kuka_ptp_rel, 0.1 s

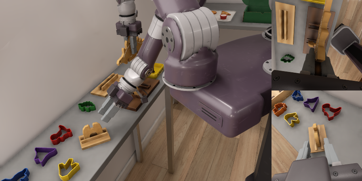R joints -56 58 35 58 -50 -25 29, 336 347 98, 10 73 -67, 99 -14 0, 36. L joints -9 47 -3 95 0 40 131, 515 119 225, 1 0 -100, -84 -53 -1, 15. Torso joints 871. Base. Camera -337 531 630, 76 -36 -54, -49 -87 -10

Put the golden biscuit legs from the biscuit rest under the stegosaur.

R: PTP_REL {A1 -0.42, A2 2.23, A3 -1.57, A4 -1.46, A5 -0.70, A6 0.67, A7 1.18}
L: PTP_REL {A1 0.03, A2 0.03, A3 -0.01, A4 -0.04, A5 0.02, A6 0.03, A7 -0.05}
L: GRIP(11.5)
